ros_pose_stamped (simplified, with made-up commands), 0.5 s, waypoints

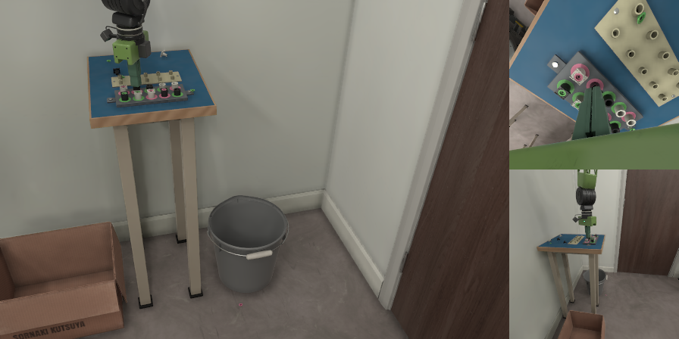R 844 -36 823, 0 -1 -100, 97 26 -1, 0. Camera -46 -848 1401, 73 37 -58, 47 -88 4
pose: {position: {x: 0.8437, y: -0.0362, z: 0.8233}, orientation: {x: 0.608, y: 0.794, z: -0.004, w: 0.000}}
gripper: {position: 0.0000}

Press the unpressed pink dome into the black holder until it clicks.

pose: {position: {x: 0.8435, y: -0.0361, z: 0.8151}, orientation: {x: 0.608, y: 0.794, z: -0.004, w: 0.001}}
